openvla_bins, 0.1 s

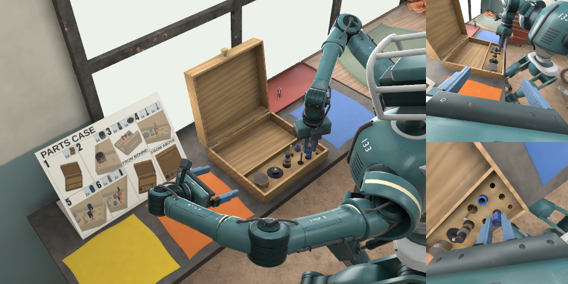R 324 21 1454, 6 72 69, 98 -18 10, 19. L 19 112 1219, 72 -17 67, 65 51 -57, 110. Base. Camera 1907, -5 -72 -69

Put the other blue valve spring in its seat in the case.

128 128 129 128 128 128 23 128 128 128 128 128 128 255 128 128 128
